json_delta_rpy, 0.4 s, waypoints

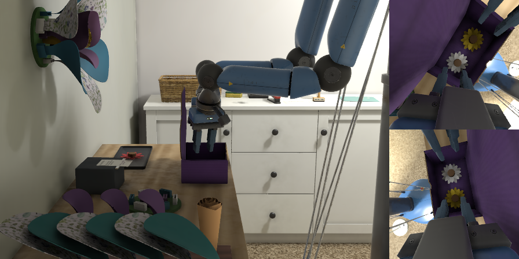R 484 -85 886, 4 49 -87, 100 -7 1, 32. L 498 54 883, 9 -27 -96, -95 -32 1, 32. Base. Camera 560 1502 1253, -2 -98 -21, -100 3 0

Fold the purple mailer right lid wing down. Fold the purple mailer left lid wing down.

{"right": {"position": {"x": 6.9, "y": -57.0, "z": 69.0}, "rotation": {"roll": 1.3, "pitch": 0.7, "yaw": 0.9}, "grip": 0.27}, "left": {"position": {"x": 20.5, "y": 55.8, "z": 71.1}, "rotation": {"roll": -5.5, "pitch": -2.0, "yaw": -9.8}, "grip": 0.28}, "base": {"forward": 0.0, "left": -0.1, "turn_left": 0.0}}
